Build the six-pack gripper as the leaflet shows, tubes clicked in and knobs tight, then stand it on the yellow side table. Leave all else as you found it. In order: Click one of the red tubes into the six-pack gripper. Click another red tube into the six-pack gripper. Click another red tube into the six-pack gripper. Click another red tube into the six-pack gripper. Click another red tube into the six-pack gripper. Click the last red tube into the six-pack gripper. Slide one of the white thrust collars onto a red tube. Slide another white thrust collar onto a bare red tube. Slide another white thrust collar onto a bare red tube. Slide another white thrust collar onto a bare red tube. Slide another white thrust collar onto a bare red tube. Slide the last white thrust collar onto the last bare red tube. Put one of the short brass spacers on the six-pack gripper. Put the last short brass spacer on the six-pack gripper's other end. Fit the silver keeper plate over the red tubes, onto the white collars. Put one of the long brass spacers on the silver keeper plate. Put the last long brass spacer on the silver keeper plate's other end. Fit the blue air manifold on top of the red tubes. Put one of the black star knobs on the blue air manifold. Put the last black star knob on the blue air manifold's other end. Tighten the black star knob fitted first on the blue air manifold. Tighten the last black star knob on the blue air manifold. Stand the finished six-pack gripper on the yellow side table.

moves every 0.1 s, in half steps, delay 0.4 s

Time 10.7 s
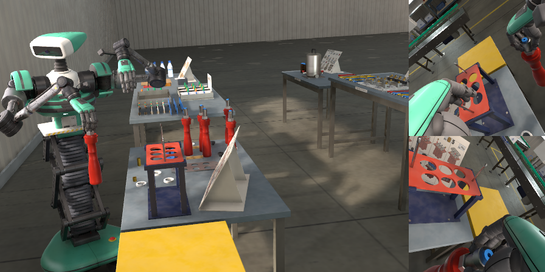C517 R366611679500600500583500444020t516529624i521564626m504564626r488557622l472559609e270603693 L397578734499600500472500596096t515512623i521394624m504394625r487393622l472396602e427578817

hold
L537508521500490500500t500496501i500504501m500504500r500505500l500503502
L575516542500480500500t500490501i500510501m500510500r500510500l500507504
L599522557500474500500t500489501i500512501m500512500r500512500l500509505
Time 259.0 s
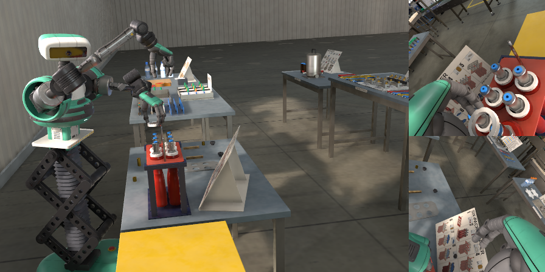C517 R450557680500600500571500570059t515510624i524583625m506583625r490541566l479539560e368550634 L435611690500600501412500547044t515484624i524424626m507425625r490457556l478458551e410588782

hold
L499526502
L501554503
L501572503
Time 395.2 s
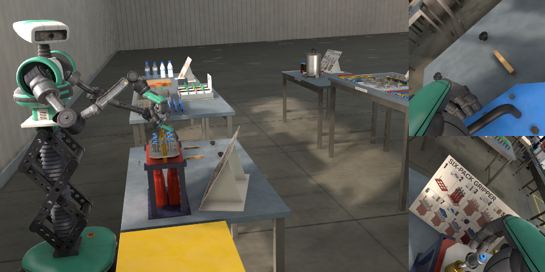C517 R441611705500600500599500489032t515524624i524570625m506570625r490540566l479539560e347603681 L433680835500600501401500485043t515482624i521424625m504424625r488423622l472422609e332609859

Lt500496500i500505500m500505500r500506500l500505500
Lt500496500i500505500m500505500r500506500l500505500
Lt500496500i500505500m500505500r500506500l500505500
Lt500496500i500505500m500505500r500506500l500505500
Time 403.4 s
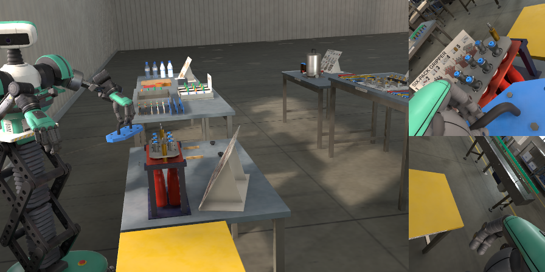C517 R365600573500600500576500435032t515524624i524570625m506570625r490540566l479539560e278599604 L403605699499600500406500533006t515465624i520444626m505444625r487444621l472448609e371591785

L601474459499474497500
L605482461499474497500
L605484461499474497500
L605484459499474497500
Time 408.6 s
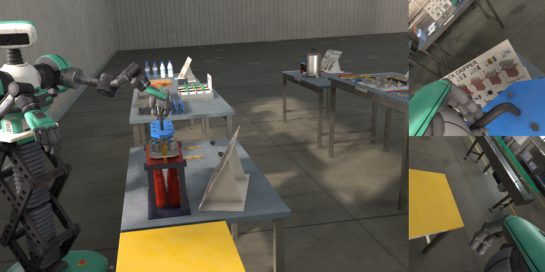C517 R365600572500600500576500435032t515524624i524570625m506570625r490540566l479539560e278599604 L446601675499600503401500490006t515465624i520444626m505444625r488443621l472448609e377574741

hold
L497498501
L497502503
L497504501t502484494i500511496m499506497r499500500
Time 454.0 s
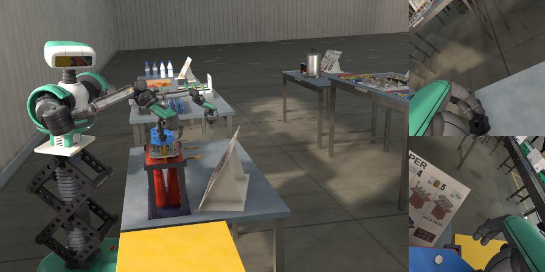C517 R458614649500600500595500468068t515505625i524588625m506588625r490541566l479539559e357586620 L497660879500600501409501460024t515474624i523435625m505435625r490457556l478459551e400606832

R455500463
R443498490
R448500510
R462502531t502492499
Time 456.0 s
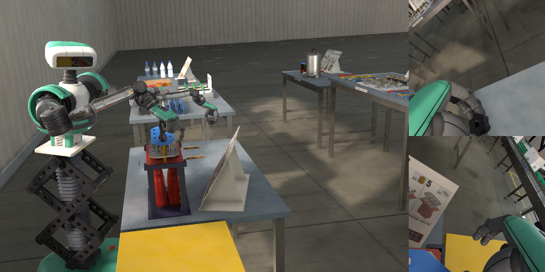C517 R457614639501600500594499467051t514522624i524588625m506588625r490541566l479539559e355586618 L498660878500600500408500460024t515474624i523435625m505435625r490457556l478459551e400607832

Rt505505501
hold
Rt502504501
R497498503t501504500i500497500m500497500
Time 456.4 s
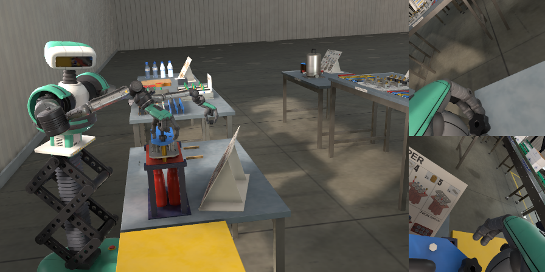C517 R453615645501600500595499468075t511499623i524588625m506588625r490541566l479539559e353587617 L498660879500600500408500460024t515474624i523435625m505435625r490457556l478459551e400607832

R487498505t501506500i500495500m500495500
R478498506500494500500
R481500505499460502500t500505500i500495500m500495500
R490500502499424502500t500505500i500495500m500495500e468498488
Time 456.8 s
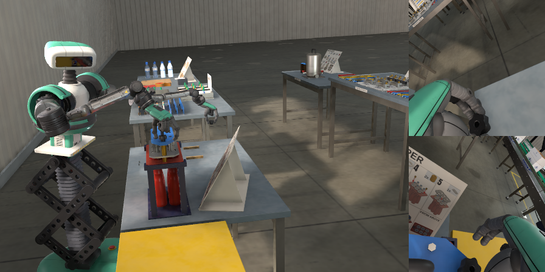C517 R453615645501600500595499468068t514505624i524588625m506588625r490541566l479539559e353587617 L498660879500600500408501460024t515474624i523435625m505435625r490457556l478459551e400607832

R496500498501402503500t500505500i500495500m500495500
R501498498502396501500t500505500i500495500m500495500
R501500498502396501500t500504500i500495500m500495500
R502500501501402498500t500504500i500495500m500495500
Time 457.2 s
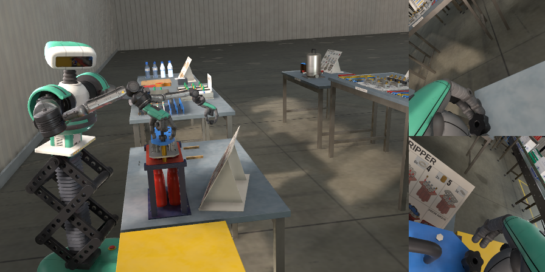C517 R449614646500600499599500484056t515511624i524582625m506582625r490541566l479539559e350587616 L498660879500600500408500460024t515474624i523435625m505435625r490457556l478459551e400607832

R501500503503434499500t500504500i500495500m500495500
Rt500504500i500495500m500495500
R498498499t500504500i500495500m501495500
Rt500504500i500495500m501495500
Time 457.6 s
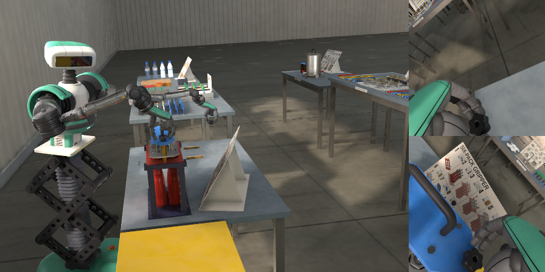C517 R449614646500600499586501551045t515516624i524576625m506576625r490541566l479539559e349587616 L498660879500600500408501460024t515474624i523435625m505435625r490457556l478459551e400606832

Rt500504500i500495500m500495500
Rt500504500i500495500m500495500
Rt500504500i500497500m500495500
Rt500507499i500496499m500497499
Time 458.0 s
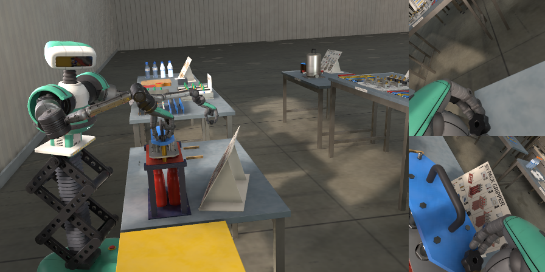C517 R449614646500600500574500568034t515521624i524569625m506570625r490541566l479539559e353589618 L498660879500600500408501460024t515474624i523435625m505435625r490457556l478459551e400606832

Rt502523494i498489497m499491496r500500498l500500498
R498500499500506500500t504536486i497482493m499484492r500500497
R500500500498544499500t503528490i498486495m499487494l501500497
R500500500498586499500t504533487i498481493m499484493r500500497
R501500498501612498500t507536485i497480493m499482492r500500497l501501498
R502500496501616498500t509540482i496479492m499480491l500500498e489484495
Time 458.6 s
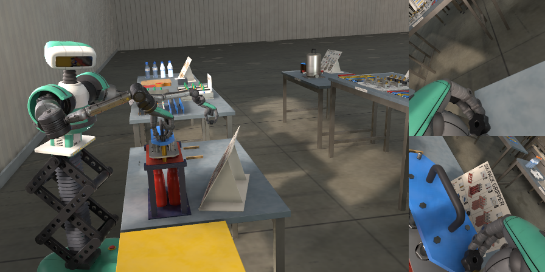C517 R449614646500600500575500566025t514525624i523565625m506565625r490541564l479539558e353588617 L498660879500600500408501460024t515474624i523435625m505435625r490457556l478459551e400606832

R502500496501618498500r500500497l500500498
R501500494500622500500t512540482l500500498
R500498491500626500500t513539483r500501497l500501498
R499498488500624500500t515539483i497483493m501478490l500501498
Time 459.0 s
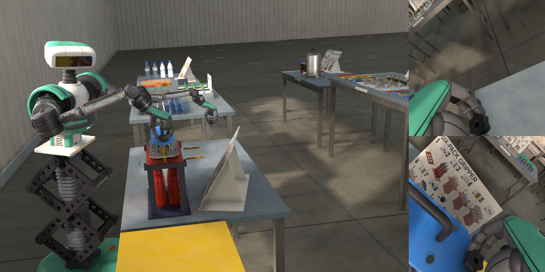C517 R449614647500600500600500508023t509526624i524563625m505565625r490541561l479540555e348587615 L497660879501600500409501460024t515474624i523435625m505435625r490457556l478459551e400607832

R496498489498588499500e558488532
R491498490497544501500t518539482i497485494r499501498l500501498
R491496490499514502500 L497494497500500500500
Rt518540481
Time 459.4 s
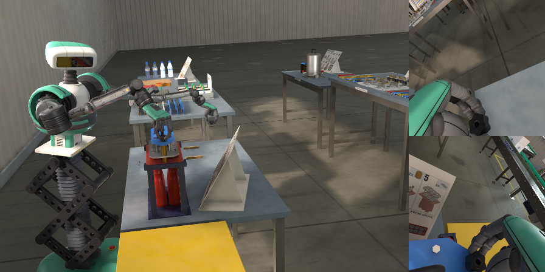C517 R450615647501600501574500433021t506527623i523559624m505566625r490541558l479541553e358585620 L498661879500600500409500460024t515474624i523435625m505435625r490457556l478459551e399608833

R492498492
Rt516539481i497483492m498478489r500501499 L496496498
hold
hold
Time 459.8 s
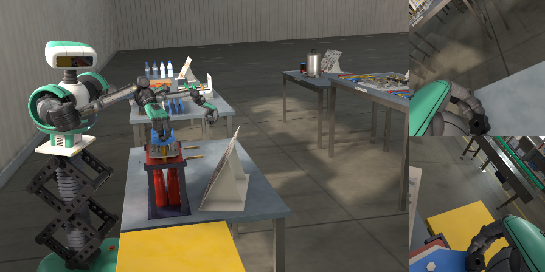C517 R450615647501600500561499421021t510527623i524561625m507566625r490542556l478542551e362584622 L498661879500600500409500460024t515474624i523435625m505435625r490457556l478459551e400606832

Rt516539482i495483493m498477489
R494498493501516503500
R494498493502546501500t517539481i495482492
R494498493502562501500
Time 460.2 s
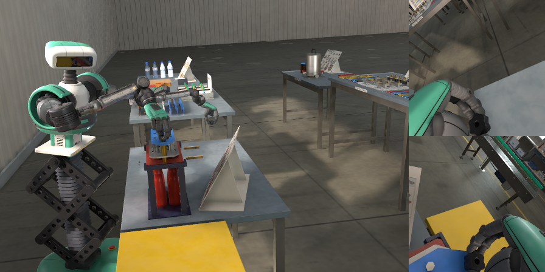C517 R450615647501600500561499421021t511528623i526560625m507566625r490543556l478542551e362584622 L498661879500600500408500460024t515474624i523435625m505435625r490457556l478459551e400606832

R492498492499546502500m494476488
Rt518540481
hold
R492496494502504501500t518540480m505480490
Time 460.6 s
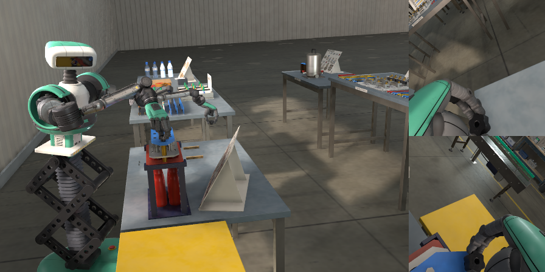C517 R450615647501600500542500409021t511527623i526560624m511566625r490543556l478542551e366584625 L498661879500600500409500460024t515474624i523435625m505435625r490457556l478459551e400606832

Rt514534485i494483493m506485493
R497498497t506515496i497492498m503494498
R500498500t499499500i499499500m499499500
R502500501t499498500i499500500m498500500
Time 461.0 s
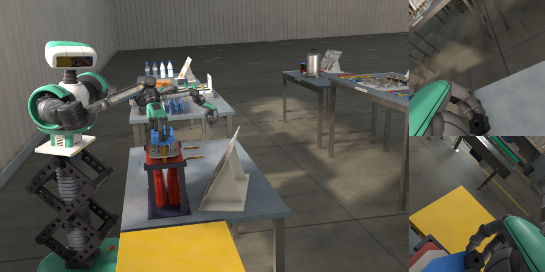C517 R450615647501600500535499406018t514528624i527561625m499562624r490543556l478542551e368584626 L498661879500600500409500460024t515474624i523435625m505435625r490457556l478459551e400606832

Rt500498500i499501499m499500499
Rt500498499i499502499m499501499
Rt501496500i500506500m500505500r500499502l500499501
Rt502491500i499512500m502513500r500499504l500499504
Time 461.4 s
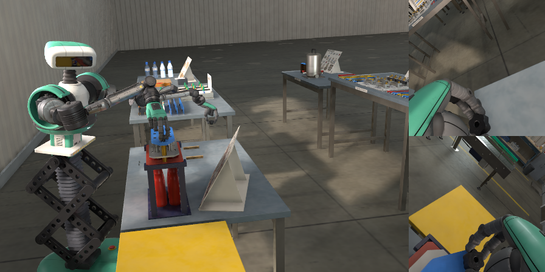C517 R450614647501600500534499406022t513526624i528562625m499564625r490543556l478542551e369584627 L498660879500600500408500460024t515474624i523435625m505435625r490457556l478459551e400606832

R498498499500498500500t502491501i496516500m505517501r500498507l500498506
R500500500500464500500t501494501i497511501m506510501l501499505
R500500500500418500500i497504501m505502501l500500502
R498500499500388500500i499499500m503497500r500500502l500500502e418502448
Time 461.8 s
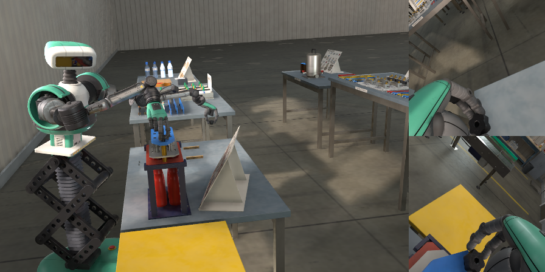C517 R450615647500600500533500406032t514522624i528568625m499570625r490542557l478541552e369584627 L498660879500600500408500460024t515474624i523435625m505435625r490457556l478459551e400606832

R496498498500378500500i499498500r500500502l500500502
R498498499500378500500r500500502
R499502502500378500500r500500502
R502500501502380501500l501500501
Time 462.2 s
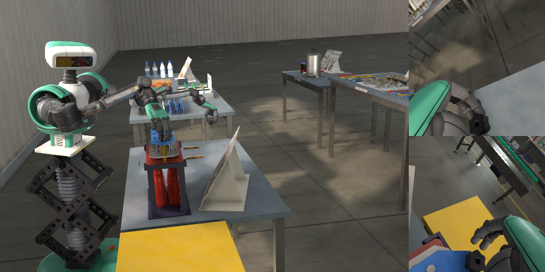C517 R450615647500600500571500430048t515516624i524578626m506578626r490540563l478540557e360585621 L498660879500600500409500460024t515474624i523435625m505435625r490457556l478459551e400606832

R500500500503382499500
R500496500503414497500
R500496500502458496500
R500498500501488498500
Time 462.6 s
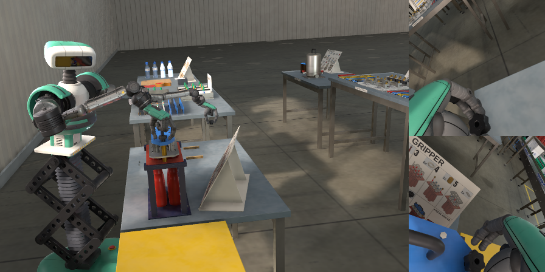C517 R450615647499600499600501504047t515516625i524577626m506577625r490540565l478540559e349587616 L497660879500600500409500460024t515474624i523435625m505435625r490457556l478459551e400606832

hold
hold
R499498497t500504500i500496500m500496500
R498498495t500505500i500495500m500495500
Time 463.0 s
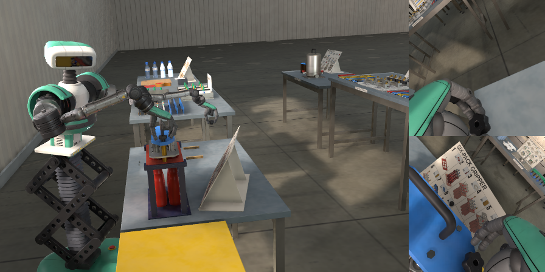C517 R450614647500600500591500541047t515516625i524577626m506577625r490540566l479540559e349588616 L498660879500600500409500460024t515474624i523435625m505435625r490457556l478459551e400606832

Rt500505500i500494500m500495500
Rt500505500i500494500m500495500
Rt500505500i500494500m500495500
Ri500494500m500495500
Rt500500499i500494500m500495500
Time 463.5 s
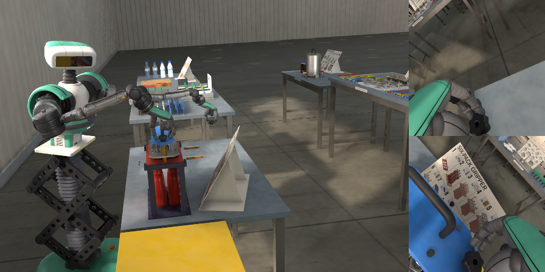C517 R450614646501600500591499542041t515518625i524574626m506574625r490540566l479540559e349588616 L497660879500600500409500460024t515474624i523435625m505435625r490457556l478459551e400606832

Rt500499500i500494500m500495500
R500500500i500499500m500495500 Lm500512495
R498500499500508500500m500495500
R498500499499544502500t501509499i499494499m500497499
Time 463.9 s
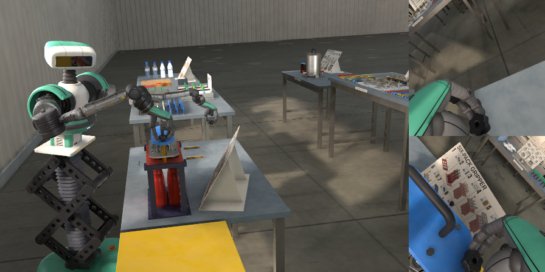C517 R450614646501600500591499542031t515522625i524567626m506568625r490540566l479540559e349588616 L497660879500600500409500460024t515474624i523435625m505435625r490457556l478459551e400606832

R498500499499586502500t502523494i498486496m500491496r500500498l500500498e493486497
R498500499500612500500t504533488i497481493m499485492r500500497
R498498495499616497500t505536485i497480492m499481490l501500497
R499498493499582497500t509537484i496479491m499477488r500500497
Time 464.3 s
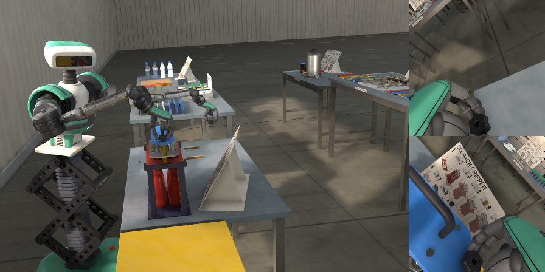C517 R450614646501600500591499540029t514521625i524565626m506564626r490540566l479540559e349588616 L498660879500600500409500460024t515474624i523436625m506436625r490457556l478459551e400606832

R499496488499540497500t514536485i496482493r500500497l501501498
R497496488t519537484l500500498
Rt520537484m494476488r500500497l500500498 Li499510498
Rt521537484l500500498
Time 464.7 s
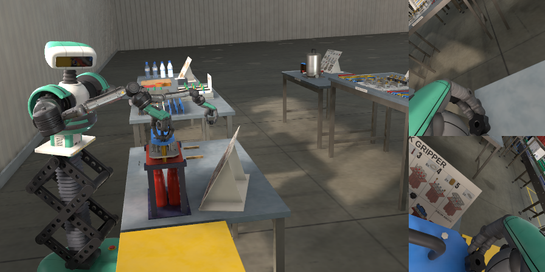C517 R450615648500600500597500477022t507527623i524560625m506566626r490540563l479540557e350586616 L497661879500600500409500459024t515474624i523436625m506436625r490457556l478459551e400607832

R497496488499524502500
R495498487501568503500t523538483m504476488r500501498l500501498e541486520
R496498489500586500500i496482492m507480490r500501498
R496496489498560499500
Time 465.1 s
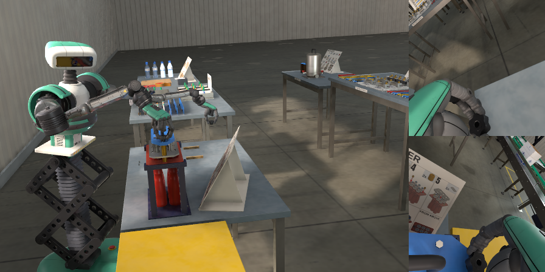C517 R450615648501600500592499462020t504527623i524558625m505566626r490540560l479540554e352586617 L498661879500600500409500460024t515474624i523435625m506435625r490457556l478459551e400607832

Rt523537483i495482491m504477488r500501499l500501499
hold
Rt524535484i492481491m501474487r499501499
R496496489501510503500t524536483i492481490m507479489r499501499
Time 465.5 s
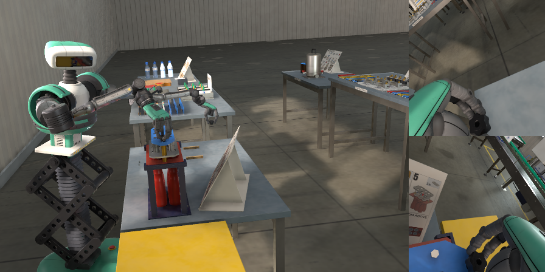C517 R450615647501600500572499431019t505529622i526558625m503566626r490541557l479541552e359584620 L498661879500600500409500460024t515474624i524436626m506435625r490457556l478459551e400606832

R496496489501548503500
R497498492502586501500i492477489m500478490r500501499
R498498504500574500500t521538482i499476490m495478489
R498496505499538502500
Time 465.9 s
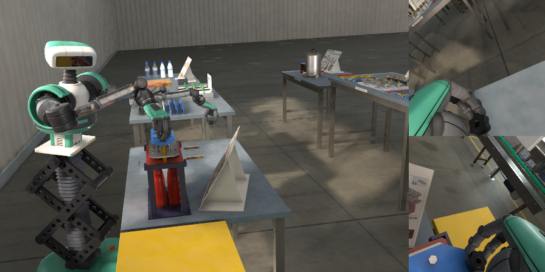C517 R450615647501600500570499428018t505529622i527558625m502566625r490542557l478542551e360584621 L498661879500600500409500460024t515474624i524436626m506435625r490457556l478459551e400606832

Ri495477489m499481490
R498496504
R498496504500504500500
R496496505t526538483i498477490m500482491
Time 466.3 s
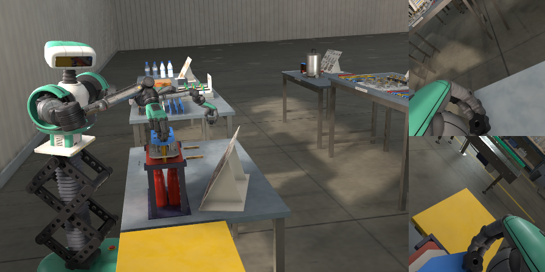C517 R450615646501600500538500407019t503528622i525561625m506562624r490543556l478542551e367584626 L498660878500600500408500460024t515474624i524436626m506435625r490457556l478459551e400606832

hold
hold
R497498503t516522495i501487496m502490496
R497498501t502502500i501499500m501499500
